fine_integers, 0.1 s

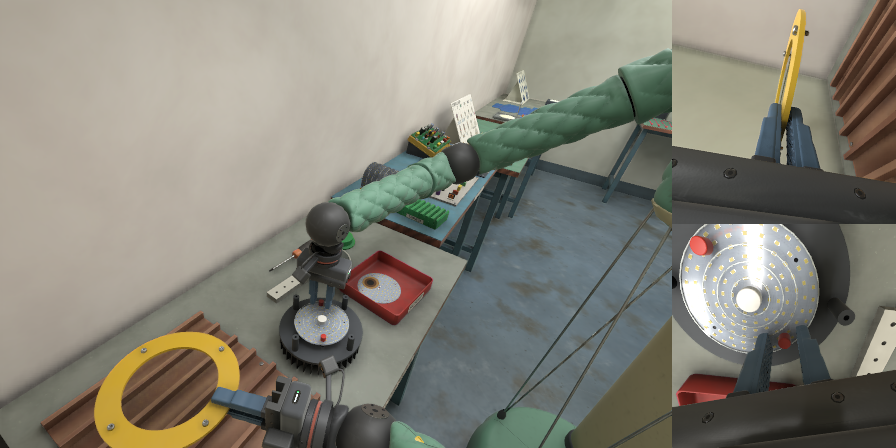R 839 -36 77, -1 0 -100, 95 -30 -1, 26. L 963 273 174, 98 -19 -1, -1 0 -100, 7. Base. Camera 841 551 658, -2 -85 -53, -100 -3 9
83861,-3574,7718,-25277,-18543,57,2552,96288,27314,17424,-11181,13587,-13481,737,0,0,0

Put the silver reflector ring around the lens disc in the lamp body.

83913,-3567,8156,-25287,-18546,67,2552,96279,27290,17523,-11110,13523,-13512,0,-2,2,-2
